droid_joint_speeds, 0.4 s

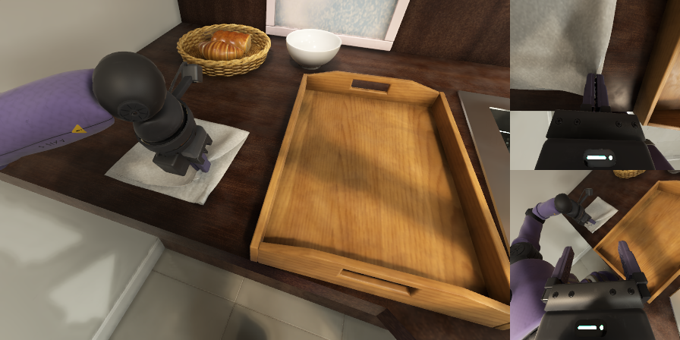R joints 84 50 -11 134 -73 85 41, 272 -78 305, 44 79 -43, 80 -56 -23, 68. L joints 72 69 -59 128 -107 86 55, 362 201 52, 35 -7 -93, 0 -100 7, 2. Torso joints 290. Camera 131 27 349, 63 22 -75, 34 -94 0

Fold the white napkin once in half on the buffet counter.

[-0.01, 0.00, 0.00, 0.00, 0.00, 0.00, 0.00, 0.06, 0.02, -0.01, 0.02, -0.02, 0.03, 0.02, -0.04, 1.00, 0.000]
